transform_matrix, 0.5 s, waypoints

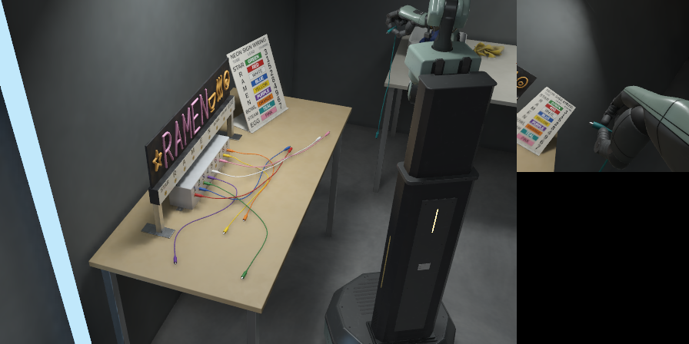R 553 -21 1371, 50 43 -76, 56 51 66, 0, tips 22 45 128, 25 69 131, 8 54 76, -13 52 68. Base. Camera -1654 845 2305, 80 -11 -59, -14 -99 0
matrix: -0.668 0.556 0.496 0.553 0.744 0.511 0.429 -0.021 -0.015 0.656 -0.755 1.371; gripper: 0.000; thumb: 0.022 0.045 0.128; index: 0.025 0.069 0.131; middle: 0.008 0.054 0.076; ring: -0.013 0.052 0.068
base: 0.000 0.000 0.000

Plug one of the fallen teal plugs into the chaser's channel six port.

matrix: -0.667 0.555 0.496 0.553 0.745 0.511 0.429 -0.021 -0.015 0.656 -0.755 1.417; thumb: 0.022 0.050 0.125; index: 0.025 0.064 0.128; middle: 0.008 0.053 0.076; ring: -0.013 0.052 0.067
